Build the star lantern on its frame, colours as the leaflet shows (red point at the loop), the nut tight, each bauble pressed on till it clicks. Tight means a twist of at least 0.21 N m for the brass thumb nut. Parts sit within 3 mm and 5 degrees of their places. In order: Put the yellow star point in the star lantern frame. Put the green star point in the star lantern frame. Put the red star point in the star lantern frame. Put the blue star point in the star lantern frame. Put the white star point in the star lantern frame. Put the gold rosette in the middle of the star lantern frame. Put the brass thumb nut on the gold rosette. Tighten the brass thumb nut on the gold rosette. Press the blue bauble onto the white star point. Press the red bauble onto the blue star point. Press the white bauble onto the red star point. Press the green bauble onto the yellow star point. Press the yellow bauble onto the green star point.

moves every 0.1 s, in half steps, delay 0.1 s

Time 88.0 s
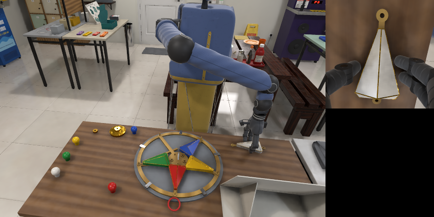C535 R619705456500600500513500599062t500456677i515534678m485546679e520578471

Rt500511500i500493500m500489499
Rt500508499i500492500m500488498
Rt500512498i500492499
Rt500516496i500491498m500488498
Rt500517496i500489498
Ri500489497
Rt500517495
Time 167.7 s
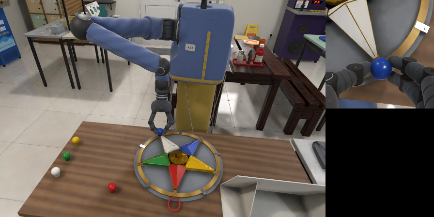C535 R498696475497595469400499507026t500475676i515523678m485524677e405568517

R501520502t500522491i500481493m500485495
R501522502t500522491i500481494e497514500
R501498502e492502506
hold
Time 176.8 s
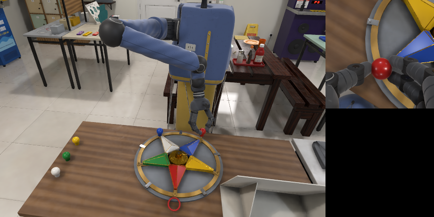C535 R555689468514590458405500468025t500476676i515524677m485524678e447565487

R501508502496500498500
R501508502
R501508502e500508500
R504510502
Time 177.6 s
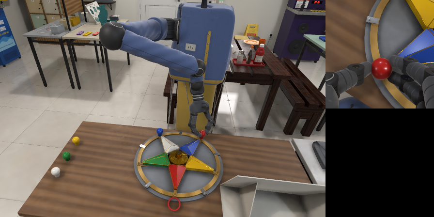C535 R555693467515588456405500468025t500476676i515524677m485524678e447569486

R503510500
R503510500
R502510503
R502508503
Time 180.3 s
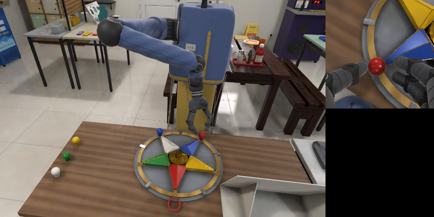C535 R551686468514589457405500470044t500467676i515533678m485534678e445565488

R401426519514516505500e415430576
R388444509514518505500t500499500e407452582
R381460497509520505500e403474583
R376474480506520505500e403496583
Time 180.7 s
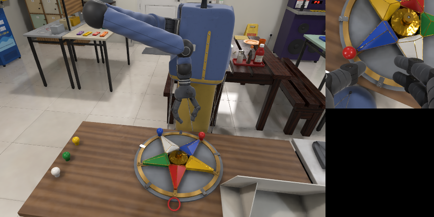C535 R529672471506593463402500482047t500465676i515534678m485535678e428550503

R377486469504520505500e410506580
R376494465501520504500e416514578
R376498462496520505500e422520576
R376498462495520504500e428524577
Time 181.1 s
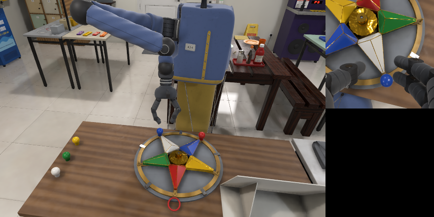C535 R501669464499593464400498497047t500464676i515534678m485535678e408550521

R376496462495520504500e437522575
R381496464495518504500e446518570
R379496462495518504500
R378498463495518504500
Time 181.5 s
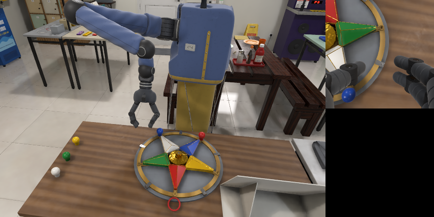C535 R474669455493592462401496511047t500464676i515534678m485535678e395554537

R378498463495520504500
R376498462495520504500e467522551
R379496462494518502500e471518551
R382496463494518502500e473520546
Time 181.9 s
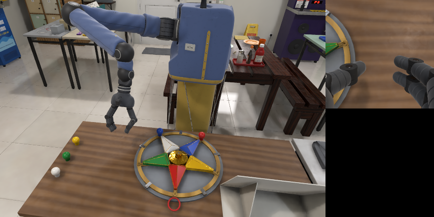C535 R446670447486591462403496525047t500464676i515534678m485535678e386559550

R381498464494518502500e477524538
R378498461494518502500e482524529
R381502458494518502500e486522521
R385512450492518503500e490526510
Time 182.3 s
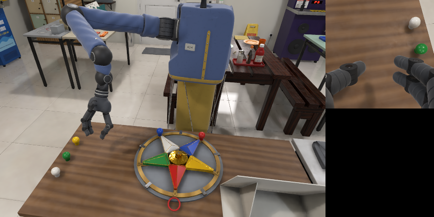C535 R419670438481590461407496538047t500464676i515534678m485535678e381563558

R389522442491516502500e496526495
R397534436493514501500
R406540431496514501500
R413546428496512501500
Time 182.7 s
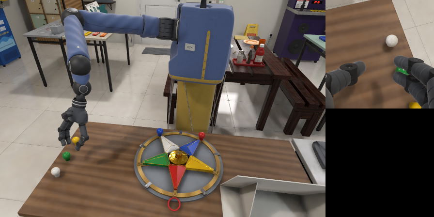C535 R398675427477589460412498547047t500464676i515534678m485535678e380567557

R422544432493510501500
R443530453493508501500
R465516471
R488504484497502502500
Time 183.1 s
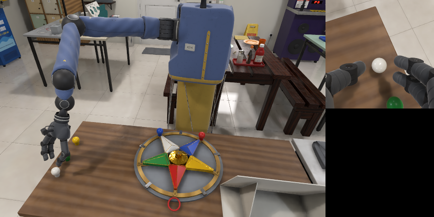C535 R379686412474588460416500555047t500464676i515534678m485535678e383574549

hold
hold
hold
hold
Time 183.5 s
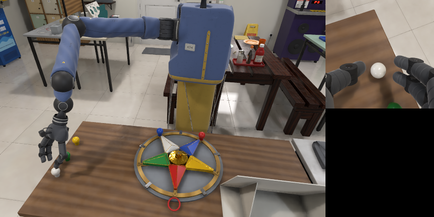C535 R378686411473587460417500555047t500464676i515534678m485535678e384575547

hold
R506510501
R507528499
R507546499e506520485
R507556502
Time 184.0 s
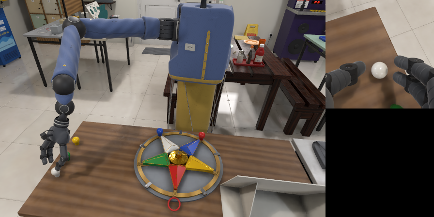C535 R379691410473587460417500555047t500464676i515534678m485535678e384576546

R506548501
R502534503
R502514503
hold
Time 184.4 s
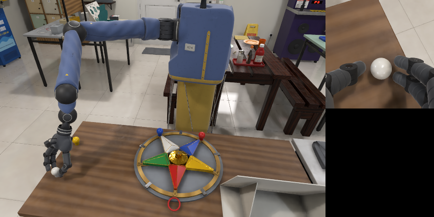C535 R379701411473588460417500555047t500464676i515534678m485535678e385581544

R503494500
hold
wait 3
R501494502
hold
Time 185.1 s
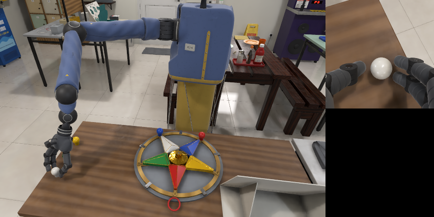C535 R379701410473587460417500555047t500464676i515534678m485535678e385581544

hold
hold
Rt500505500i500495500m500496500
hold
Ri500495500m500496500
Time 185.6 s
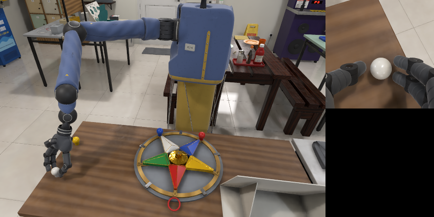C535 R379701411473587460417500555043t500467676i515532678m485533678e384581544

Rt500504500i500495500m500496500
Rt500504500i500495500m500496500
Rt500504500i500495500m500496500
Rt500504500i500495500m500496500
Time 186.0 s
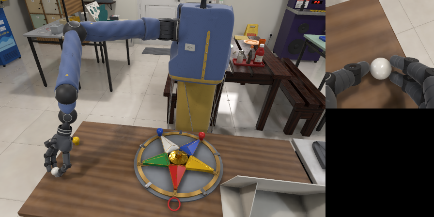C535 R379701411473587460417500555033t500472676i515526678m485528678e384581544

R504494502t500499500i500499499m500496500
R506480501t500499500i500500499m500496500
R517464499500498500500t500501499i500498499m500501500
R554458491500492500500t500511497i500492498m500496499
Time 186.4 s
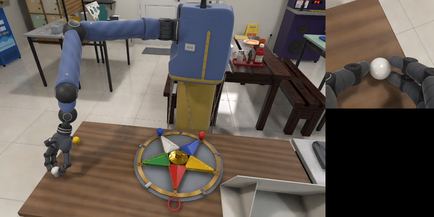C535 R379699410473587459416500555031t500471677i515525678m485525678e384580544

R593464483500488500500t500518494i500486496m500490497
R616472476500486500500t500518494i500486496m500488496
R623480475502486499500i500486496m500488496e529488452
R627486475502484499500t500517494i500485495m500487496e533484449
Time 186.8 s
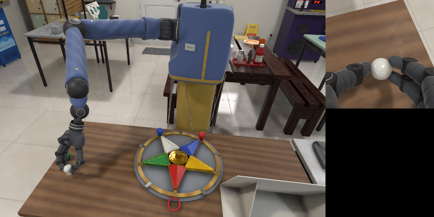C535 R400692406477587457412500547027t500475676i515524678m485525678e387577541

R627486475502482499500i500484495e533494449
R627486477502484499500t500518494m500486496e535496450
R628486476502484499500t500519493i500483494m500485495
R627484475500484500500
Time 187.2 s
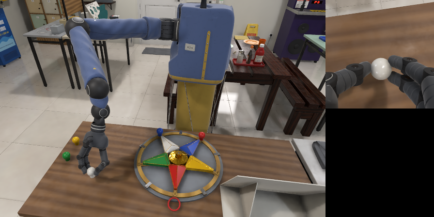C535 R424690401482588456407500537027t500475676i515523678m485524678e394573530

R628486476500484500500t500520493i500482494
R626486476500484500500t500520492m500484494
R626486476500482500500t500521492e549494446
R626484476499482498500i500481493m500483494e552492447
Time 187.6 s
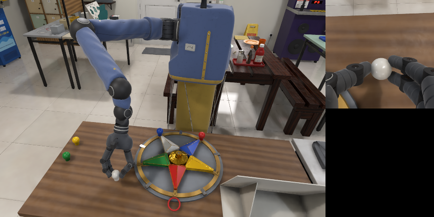C535 R455687395488588454403500524026t500475676i515523678m485524677e404572518

R626484476499484498500
R628486476499484498500t500522491
R627488477500484500500
R627486477500482500500
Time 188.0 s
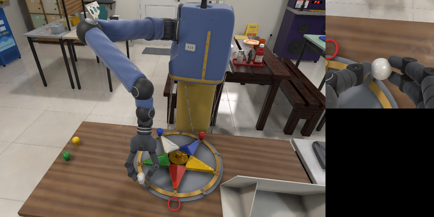C535 R482685389495588452401500512026t500475676i515523678m485524677e416570506

R624486477499484498500e566496451
R615496479499486498500e568506450
R601508480498486501500e561518455
R564524488e538526471
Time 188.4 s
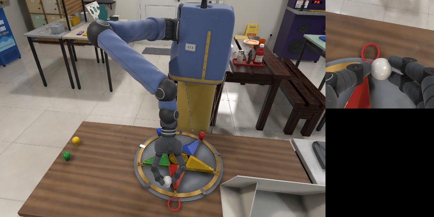C535 R508684384500588452400500500026t500475676i515523678m485524677e432569495

R528530496499496498500e516526485
R506520501e502518496
R500506503e499512498
Re499510498
